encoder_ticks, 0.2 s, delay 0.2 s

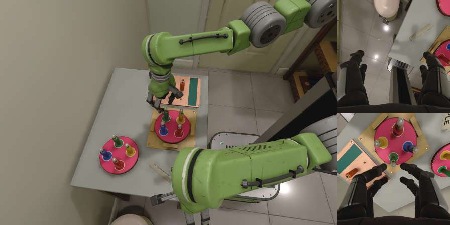R joints -24 8 59 29 40 -118 11, 536 11 120, 0 0 -100, 60 80 0, 29, tips 18 -22 147, 18 23 148, -18 22 147, -18 -22 147. L joints 21 -29 80 59 125 142 -145, 426 331 164, -1 0 -100, 37 -93 0, 126, tips 18 74 147, 18 -74 147, -18 -74 147, -18 74 147. Torso joints 797. Base. Camera 468 393 696, 6 -51 -86, -99 -11 -1
1770,2139,2721,2376,2503,705,2177,29,18,-22,147,18,23,148,-18,22,147,-18,-22,147,2286,1714,2954,2723,3467,3658,404,126,18,74,147,18,-74,147,-18,-74,147,-18,74,147,797,0,0,2048

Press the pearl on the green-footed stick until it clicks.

1769,2138,2722,2377,2503,705,2177,126,18,-100,129,18,102,129,-18,102,129,-18,-102,129,2287,1713,2954,2723,3467,3658,404,126,18,74,147,18,-74,147,-18,-74,147,-18,74,147,797,0,0,2048
